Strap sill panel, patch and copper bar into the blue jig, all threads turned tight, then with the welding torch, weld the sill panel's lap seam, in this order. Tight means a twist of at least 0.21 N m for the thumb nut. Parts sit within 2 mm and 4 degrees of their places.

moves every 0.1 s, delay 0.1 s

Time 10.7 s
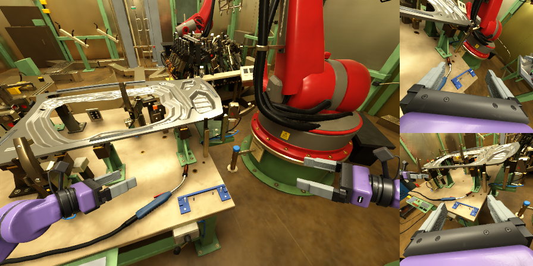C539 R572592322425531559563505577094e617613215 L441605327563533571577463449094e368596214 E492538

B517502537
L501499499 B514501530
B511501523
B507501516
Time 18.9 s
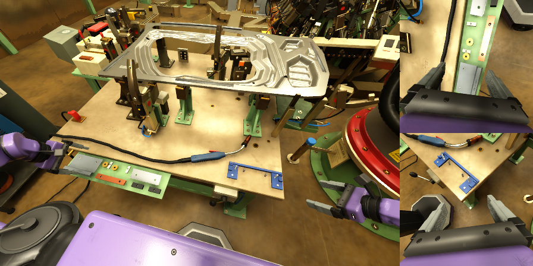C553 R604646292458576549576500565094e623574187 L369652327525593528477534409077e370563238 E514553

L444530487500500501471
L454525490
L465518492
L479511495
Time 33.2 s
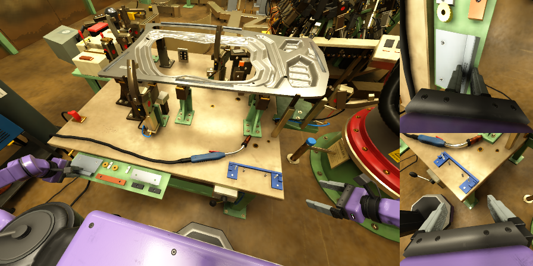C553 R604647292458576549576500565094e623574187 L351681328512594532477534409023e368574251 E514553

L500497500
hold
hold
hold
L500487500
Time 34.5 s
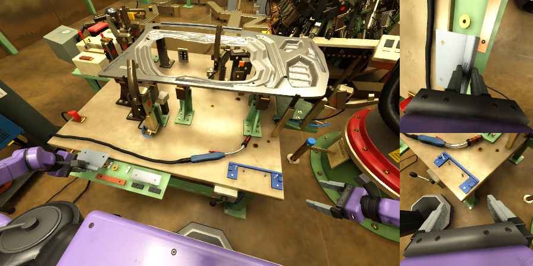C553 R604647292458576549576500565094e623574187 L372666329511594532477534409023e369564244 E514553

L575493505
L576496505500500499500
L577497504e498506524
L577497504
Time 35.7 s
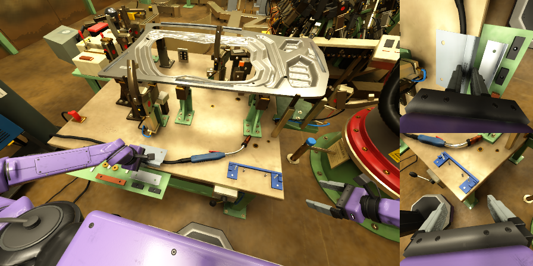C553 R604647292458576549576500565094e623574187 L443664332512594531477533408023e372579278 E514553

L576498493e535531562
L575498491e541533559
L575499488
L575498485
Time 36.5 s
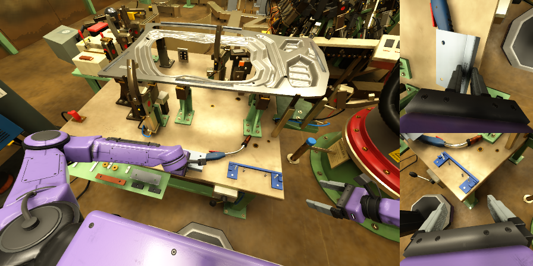C553 R604646292458576549576500565094e623574187 L490663325512594531477533408023e404596312 E514553

L574499480e577516527
L574498480e578514520
L574498480e579512513
L574498481e578510506
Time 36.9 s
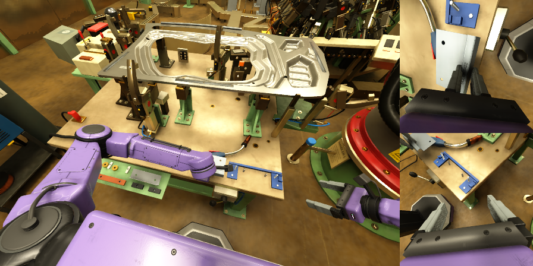C553 R604647292458576549576500565094e623574187 L513664319512594531477533408023e428601320 E514553

L574498481e577508500
L574499480e576507493
L574499480
L572501481
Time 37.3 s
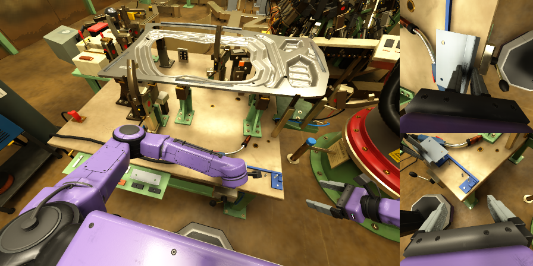C553 R604647292458576549576500565094e623573187 L536664313512594531477533408023e453604319 E514553

L567504483
L552513486
L536520490
L519519495
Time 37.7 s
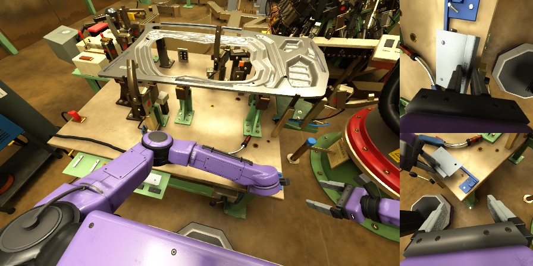C553 R604647292458576549576500565094e622574187 L556666308512594531477533408023e470605312 E514553

L509513498
hold
L500503501
hold
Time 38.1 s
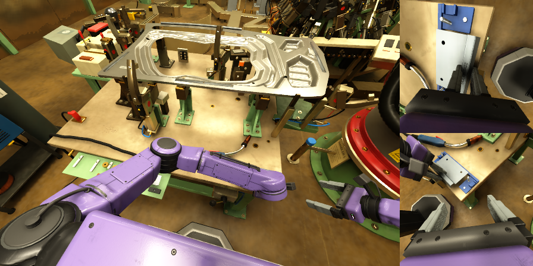C553 R604647292458576549576500565094e623574187 L560670307513594531477533409023e472607310 E514553

hold
hold
hold
L500500500
L501501500500499500500
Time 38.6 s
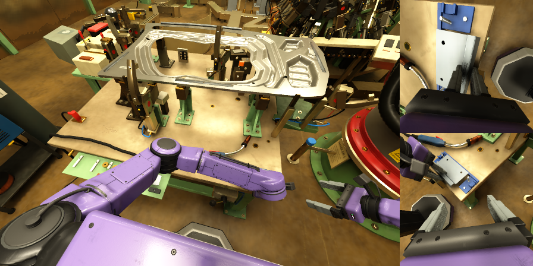C553 R604647292458576549576500565094e623574187 L560671307513594531477533409023e472607310 E514553

L501502500
L501504500
L500505500
L500506500
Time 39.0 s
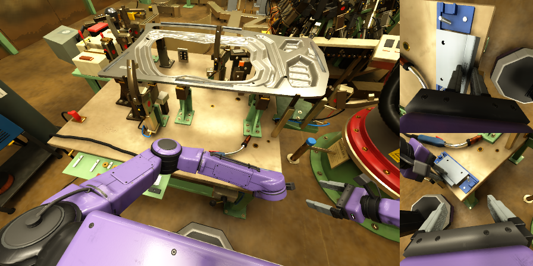C553 R604647292458576549576500565094e623574187 L560672307512594531477533408023e472608310 E514553

L500507500
L500507500
L499507500
L499507500
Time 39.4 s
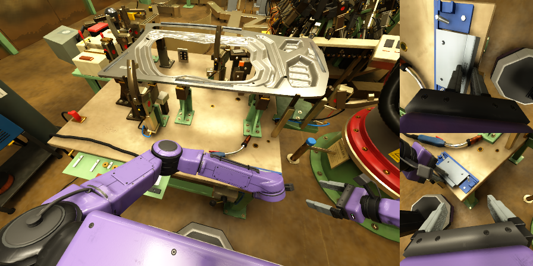C553 R604647292458576549576500565094e623574187 L560674307512594531477533408023e473609309 E514553

L500506500
hold
hold
hold
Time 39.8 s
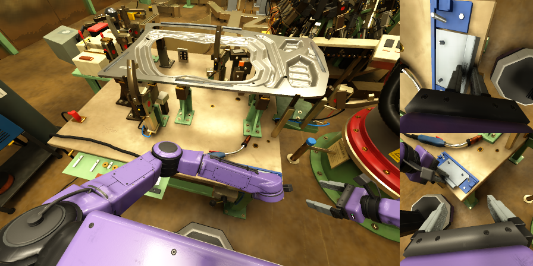C553 R604647292458576549576500565094e623574187 L560676307512594531477533408023e473610308 E514553

hold
L500499500500500500510
L500499500500500500503
L499499500500500500505
L499498500e499502499
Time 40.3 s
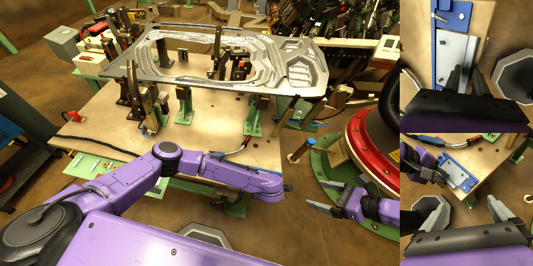C553 R604647292458576549576500565094e623574187 L560676307512594531477533408029e473610308 E514553

hold
hold
hold
hold
hold
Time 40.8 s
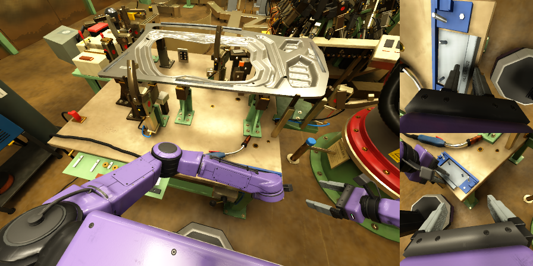C553 R604647292458576549576500565094e623574187 L560675307512594531477533408032e472610308 E514553

hold
L497489501500498500500
L493479503500495499500
L480470510498486497500
L467468518497477495500
L457472522497470494500
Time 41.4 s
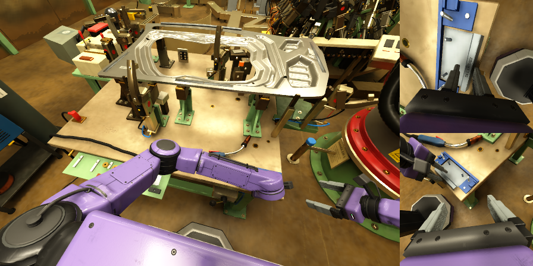C553 R604647292458576549576500565094e623574187 L558671308512594531482533407032e470608310 E514553

L453479523497466493497e459501515
L452487521497464494500
L452492519498462494500
L452496518498462494500
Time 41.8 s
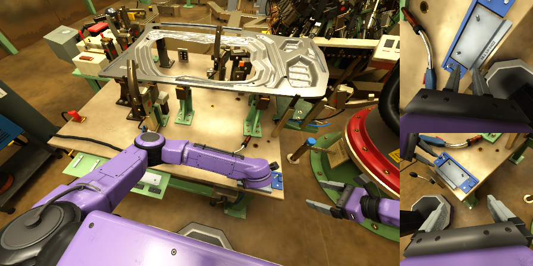C553 R604647292458576549576500565094e623574187 L543662316507595531522529407029e455608317 E514553

L451498517498462494497
L450499517498462495500
L450499516498462495500
L450499515498462495500
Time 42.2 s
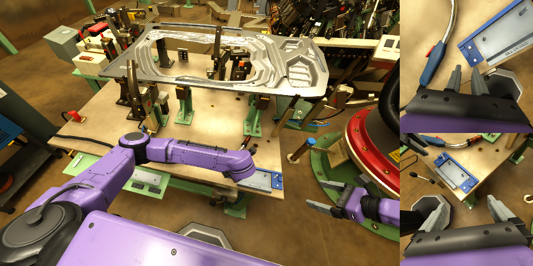C553 R604647292458576549576500565094e623574187 L528661321501595531559524423026e442609317 E514553

L451499515499463495496e459508494
L450500513499463495500
L450501512499463495500
L449501510500462495500
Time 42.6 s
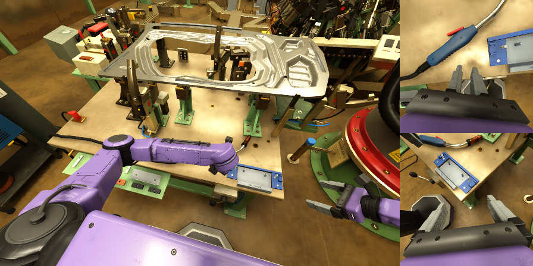C553 R604647292458576549576500565094e623574187 L512661326495596528586518452022e429611315 E514553

L449500509501462496500
L448500507503462498500
L447501506504463499500
L446501505505463500500
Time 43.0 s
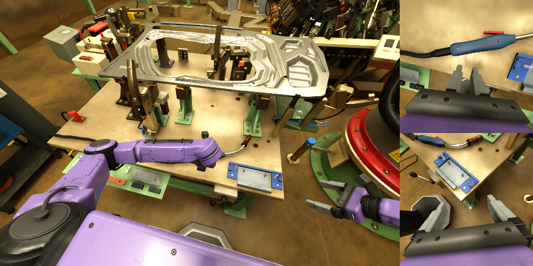C553 R604646292458576549576500565094e623574187 L496661329489596526599514491022e417612312 E514553

L446502503505463500500e465499483
L446502501505463500500
L447502499505463500500
L447502498505463500500
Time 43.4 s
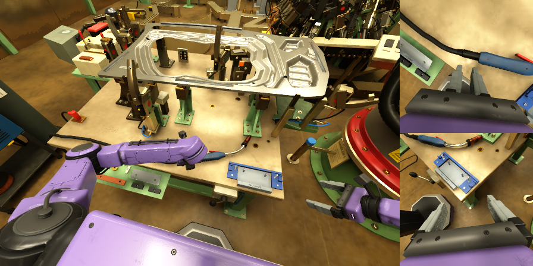C553 R604647292458576549576500565094e623574187 L479662330479595524594512531022e406611306 E514553

L449502496505463500500
L449503494505463500500
L448503491506463501500
L445503487508463503500
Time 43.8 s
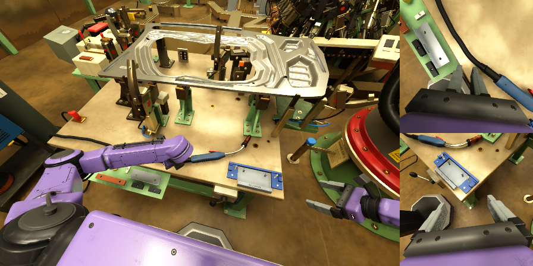C553 R604647292458576549576500565094e623574187 L463663329471594519574509567022e396609299 E514553

L444504482509463504500e469490472
L444504478510464505500
L447504476509466505500
L459503482507475504500
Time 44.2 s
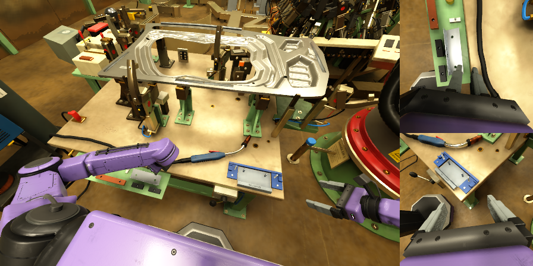C553 R604647292458576549576500565094e623574187 L448664324462591515546504589022e388607293 E514553

L474501490
L487500496
L494500499
hold
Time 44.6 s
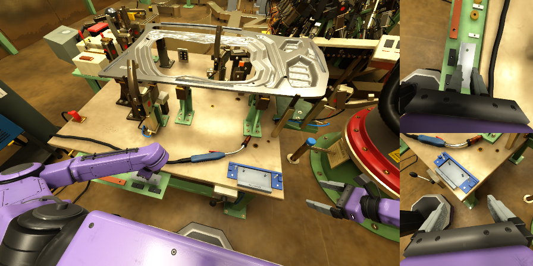C553 R604647292458576549576500565094e623574187 L437664320457589512526499597022e382603287 E514553

L498500500
hold
hold
hold
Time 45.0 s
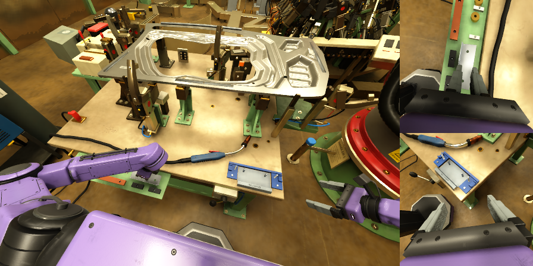C553 R604647292458576549576500565094e623574187 L437664320456589512526500597022e382603287 E514553

L501509493507500499497
L502518485514500497494
L503526479520500495500
L503527479522500494500
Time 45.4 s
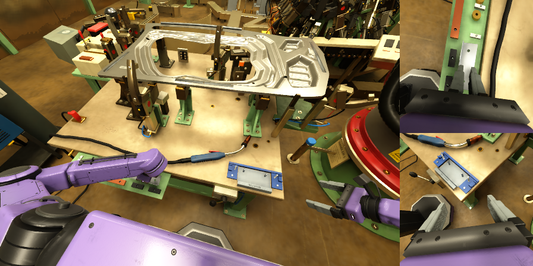C553 R604647292458576549576500565094e623574187 L437668317457588519526491596016e381603285 E514553

L500526485517500495500
L497525493
L495521499505500498500
L495516502
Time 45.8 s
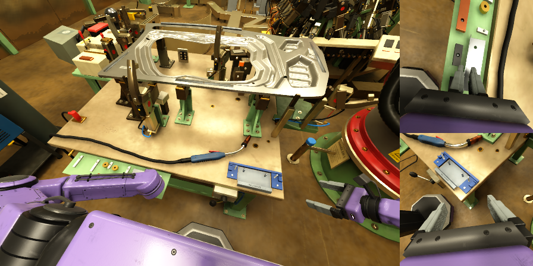C553 R604647292458576549576500565094e623574187 L436677313462586535524473593016e379604279 E514553

hold
L498504501
hold
hold
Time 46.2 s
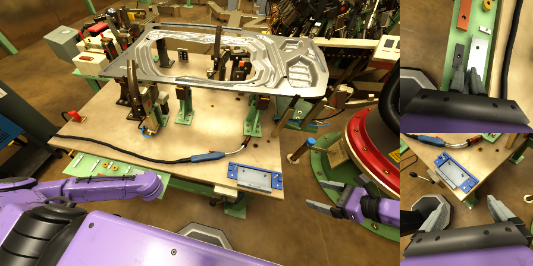C553 R604647292458576549576500565094e623574187 L435679314462585536524472593016e379604278 E514553

hold
L500500500500500500484
hold
hold
hold
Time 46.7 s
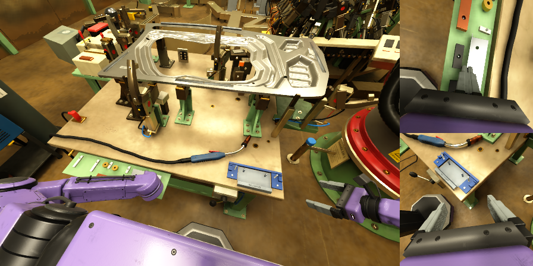C553 R604647292458576549576500565094e623574187 L435679314462585536524472593001e379604278 E514553

hold
hold
L500498500499500500500
L500496501498500501500
L500495502493500502500e502504502
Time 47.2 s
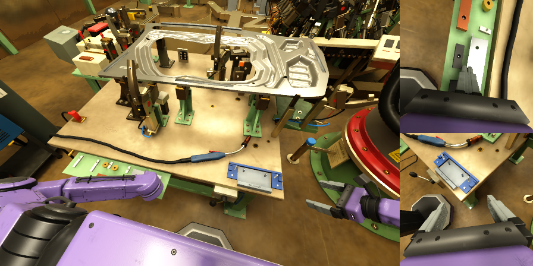C553 R604647292458576549576500565094e623574187 L435679314462586535524473593001e379604279 E514553

L501494502488500504500
L501494502485500505500
L501493503483500505500
L501493503482500505500
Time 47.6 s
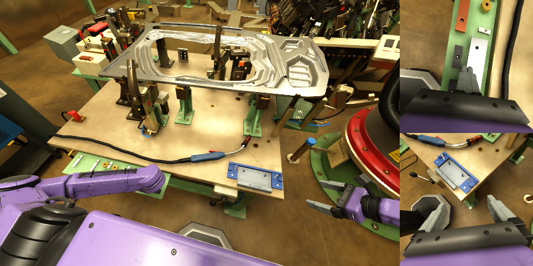C553 R604646292458576549576500565094e623574187 L436676315458588523525487596001e381606281 E514553

L501494503483500505500
L501495502487500504500
hold
hold
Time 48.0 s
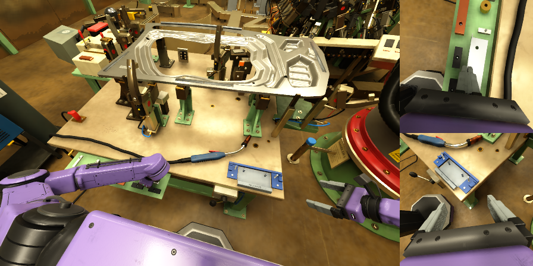C553 R604646292458576549576500565094e623574187 L436675315454588509525504597001e383607285 E514553

hold
hold
hold
L501493500501500500500
L502485501501501500500
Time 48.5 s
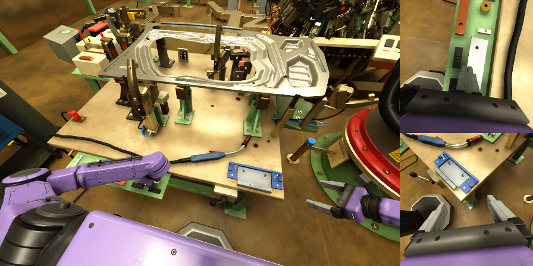C553 R604646292458576549576500565094e623574187 L436675315454588508525504597001e384607285 E514553

L506477504502504500500
L512473509502509499500
L520475516502518499500
L527479522501526500500
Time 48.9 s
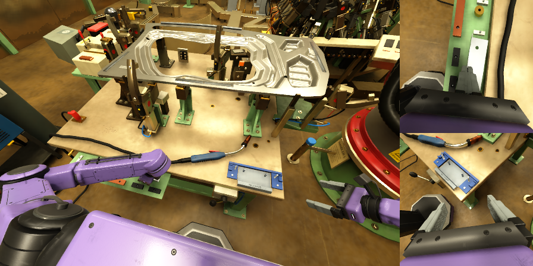C553 R604646292458576549576500565094e623574187 L439667318455588514533502594001e384605288 E514553

L534484524500531500500
L538486525500534500500
L539489522500535500500e516507515
L539491518500535500500e514508511
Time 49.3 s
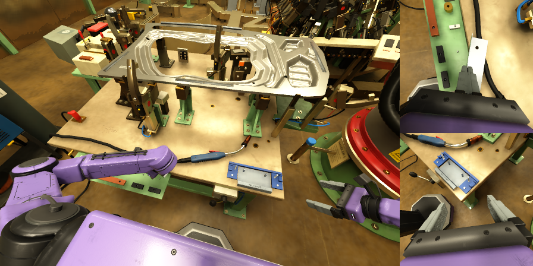C553 R604646292458576549576500565094e623574187 L449663324462589526560502580001e387605293 E514553

L538493514500535500500
L537494512501535500500
L538496510501535500500
L538497508501536500500
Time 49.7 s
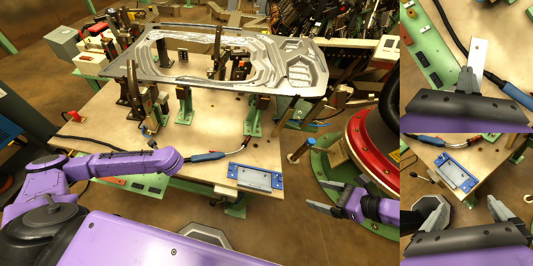C553 R604647292458576549576500565094e623574187 L462661329476588540588503547001e392608297 E514553

L539497507500536500500
L540497507500536499500
L541497506500535499500e508507503
L541498506500535499500
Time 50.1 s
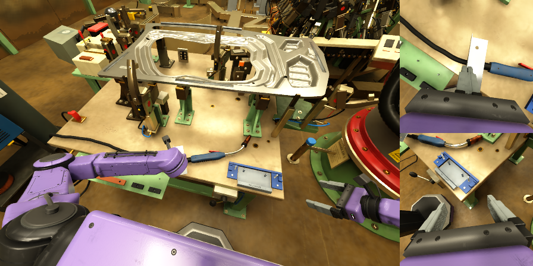C553 R604647292458576549576500565094e623574187 L475660332493588546599503510001e395609299 E514553

L541498505500535500500
L541498504500535500500
L541497503500535499500
L542497502500535499500
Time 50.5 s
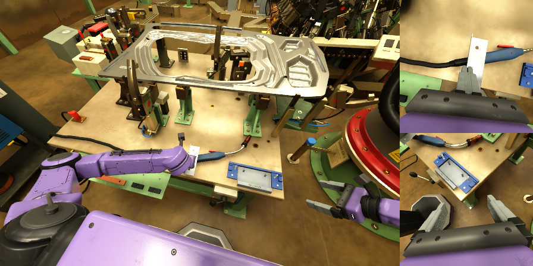C553 R604647292458576549576500565094e623574187 L487660333510589545596503472001e398611301 E514553

L546498501500536499500e515506508
L550498501500536499500e521508510
L555498500500536499500
L558498499500535499500
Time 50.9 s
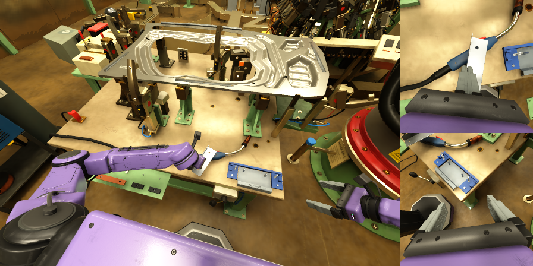C553 R604647292458576549576500565094e623574187 L503659333527589538578503438001e404613304 E514553

L560498498500535499500
L561499497500535499500
L562499496500535499500e543504517
L562499495500535499500e546503516
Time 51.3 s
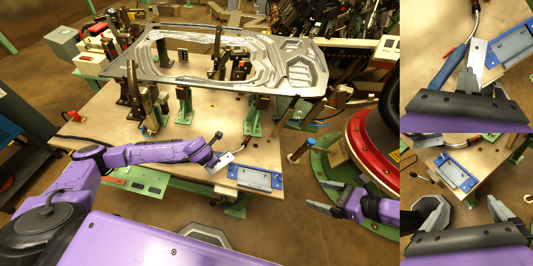C553 R604647292458576549576500565094e623574187 L521659333539589525549503413001e417614310 E514553

L562499495500536499500e549500515
L561498495500536499500e551497514
L561498494499536499500
L560499494499535499500
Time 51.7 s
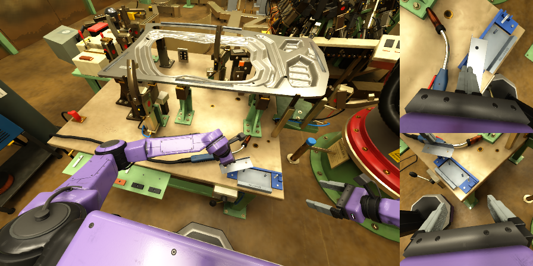C553 R604647292458576549576500565094e623574187 L541659331545589508512503401001e433613314 E514553

L557501494500533499500
L552505494500529499500
L542514495500520499500
L530521495
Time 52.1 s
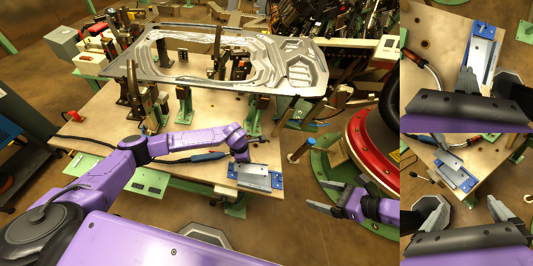C553 R604647292458576549576500565094e623574187 L557661329546589493480503402001e450610316 E514553

L518520497
L508513498
L503506499
L500502500500500500500
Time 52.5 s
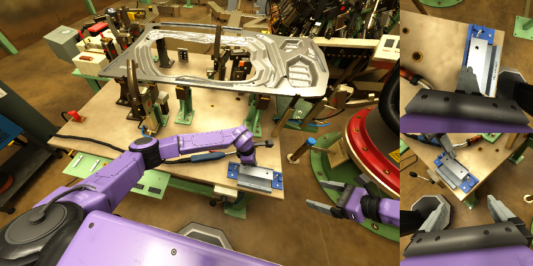C553 R604647292458576549576500565094e623574187 L562666328546589491476503403001e455612314 E514553

L500501500
hold
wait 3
L499501500
L499503500500501500500
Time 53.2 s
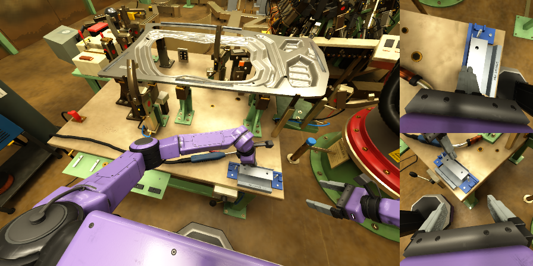C553 R604647292458576549576500565094e623574187 L562666328545589491476503403001e455612314 E514553

L499505500
L499506500
L500507499
L500507499
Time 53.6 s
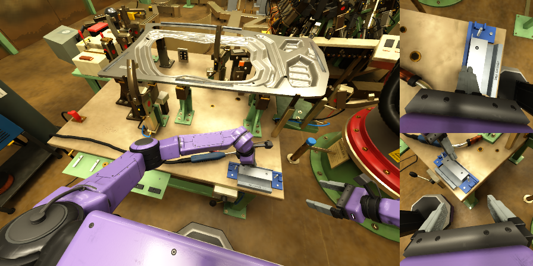C553 R604647292458576549576500565094e623574187 L562668328545589491475502403001e456612314 E514553

L500507499
L500507500
L500507500
L500507500
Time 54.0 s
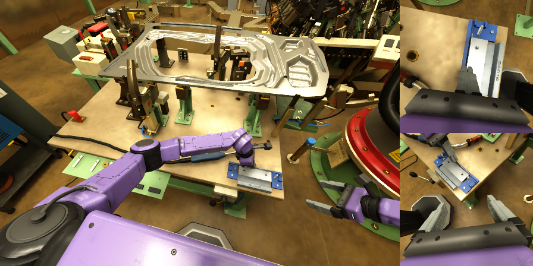C553 R604647292458576549576500565094e623574187 L562670328545589491475502403001e456613313 E514553

L499507500
L499506500
hold
hold
